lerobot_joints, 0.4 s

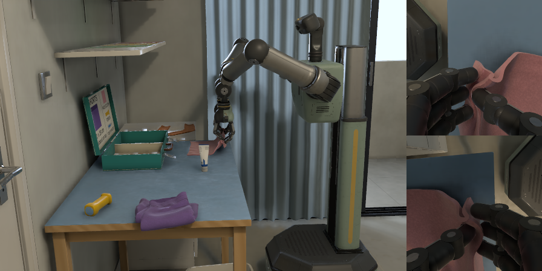R joints 120 22 -119 110 -65 21 -5, 487 -97 848, -1 0 -100, -100 0 1, 3, tips 0 -8 143, 23 5 144, 0 13 147, -23 8 145. L joints 121 20 -121 109 -63 21 -4, 493 85 848, 0 0 -100, 100 -1 0, 2, tips 0 7 142, 23 -6 144, 0 -13 146, -23 -7 145. Torso joints 588. Base. Camera 581 2034 1352, 1 -97 -24, -100 0 -3
{"right_j1.pos": 120.2, "right_j2.pos": 22.2, "right_j3.pos": -119.3, "right_j4.pos": 109.9, "right_j5.pos": -64.6, "right_j6.pos": 20.8, "right_j7.pos": -5.1, "right_grip.pos": 2, "right_thumb_x.pos": 0.0, "right_thumb_y.pos": -7.7, "right_thumb_z.pos": 142.6, "right_index_x.pos": 23.0, "right_index_y.pos": 5.5, "right_index_z.pos": 143.9, "right_middle_x.pos": 0.0, "right_middle_y.pos": 12.9, "right_middle_z.pos": 146.6, "right_ring_x.pos": -23.0, "right_ring_y.pos": 7.5, "right_ring_z.pos": 144.8, "left_j1.pos": 121.2, "left_j2.pos": 19.7, "left_j3.pos": -120.6, "left_j4.pos": 108.6, "left_j5.pos": -62.6, "left_j6.pos": 21.3, "left_j7.pos": -4.1, "left_grip.pos": 2, "left_thumb_x.pos": 0.0, "left_thumb_y.pos": 6.8, "left_thumb_z.pos": 142.1, "left_index_x.pos": 23.0, "left_index_y.pos": -5.6, "left_index_z.pos": 144.3, "left_middle_x.pos": 0.0, "left_middle_y.pos": -12.9, "left_middle_z.pos": 146.3, "left_ring_x.pos": -23.0, "left_ring_y.pos": -6.9, "left_ring_z.pos": 144.6, "t1.pos": 587.7, "forward.pos": 0.0, "left.pos": 0.0, "turn_left.pos": 0.0}

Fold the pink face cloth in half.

{"right_j1.pos": 122.1, "right_j2.pos": 23.0, "right_j3.pos": -117.8, "right_j4.pos": 111.7, "right_j5.pos": -65.9, "right_j6.pos": 22.4, "right_j7.pos": -4.1, "right_grip.pos": 0, "right_thumb_x.pos": 0.0, "right_thumb_y.pos": 1.4, "right_thumb_z.pos": 138.2, "right_index_x.pos": 23.0, "right_index_y.pos": 4.3, "right_index_z.pos": 143.4, "right_middle_x.pos": 0.0, "right_middle_y.pos": 4.1, "right_middle_z.pos": 143.8, "right_ring_x.pos": -23.0, "right_ring_y.pos": 5.0, "right_ring_z.pos": 143.5, "left_j1.pos": 123.0, "left_j2.pos": 20.5, "left_j3.pos": -119.3, "left_j4.pos": 110.4, "left_j5.pos": -63.8, "left_j6.pos": 22.8, "left_j7.pos": -3.0, "left_grip.pos": 0, "left_thumb_x.pos": 0.0, "left_thumb_y.pos": -0.6, "left_thumb_z.pos": 138.6, "left_index_x.pos": 23.0, "left_index_y.pos": -5.1, "left_index_z.pos": 143.3, "left_middle_x.pos": 0.0, "left_middle_y.pos": -4.9, "left_middle_z.pos": 143.5, "left_ring_x.pos": -23.0, "left_ring_y.pos": -4.7, "left_ring_z.pos": 143.7, "t1.pos": 587.7, "forward.pos": 0.0, "left.pos": 0.1, "turn_left.pos": 0.0}
